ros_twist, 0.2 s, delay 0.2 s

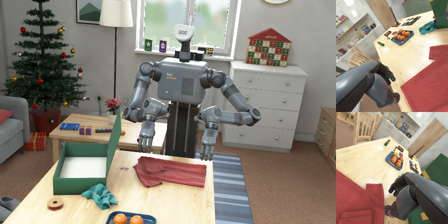R 590 -46 154, -1 0 -100, 100 7 -1, 34, tips 17 22 123, 26 72 124, 6 73 124, -15 73 121. L 551 235 149, 0 -1 -100, -100 -6 0, 32, tips 17 -23 124, 26 -71 125, 6 -71 125, -15 -72 121. Base. Camera 2102 381 917, -92 -21 -34, -25 97 7

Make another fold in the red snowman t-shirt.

right_twist: {linear: {x: 0.084, y: 0.049, z: -0.103}, angular: {x: 0.01, y: -0.03, z: 0.05}}
right_gripper: {position: 0.033}
right_thumb: {thumb_x: 0.000, thumb_y: -0.016, thumb_z: 0.000}
right_index: {index_x: 0.000, index_y: 0.000, index_z: 0.000}
right_middle: {middle_x: 0.000, middle_y: 0.000, middle_z: 0.000}
right_ring: {ring_x: 0.000, ring_y: 0.000, ring_z: 0.000}
left_twist: {linear: {x: 0.045, y: -0.012, z: -0.087}, angular: {x: 0.00, y: 0.00, z: 0.00}}
left_gripper: {position: 0.030}
left_thumb: {thumb_x: 0.000, thumb_y: 0.000, thumb_z: 0.000}
left_index: {index_x: -0.001, index_y: 0.001, index_z: 0.002}
left_middle: {middle_x: 0.000, middle_y: -0.002, middle_z: 0.005}
left_ring: {ring_x: 0.001, ring_y: 0.007, ring_z: 0.000}
cmd_vel: {linear: {x: 0.000, y: 0.000}, angular: {z: 0.00}}
